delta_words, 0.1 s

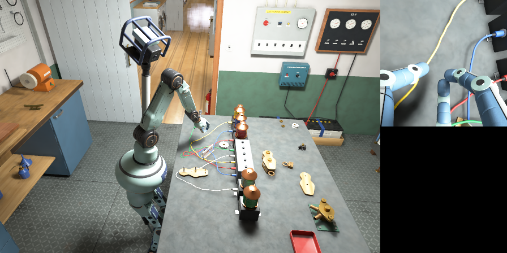R 128 1103 1571, 43 81 39, 73 -6 -69, 18, tips 0 -32 147, 8 5 147, -8 5 147. Base. Camera 1196, 1 57 82, 100 -1 0

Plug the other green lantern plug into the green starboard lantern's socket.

R left 28 down 1 away 42 ccw 11 close 1t500500500i500500500m500500500 B500500500
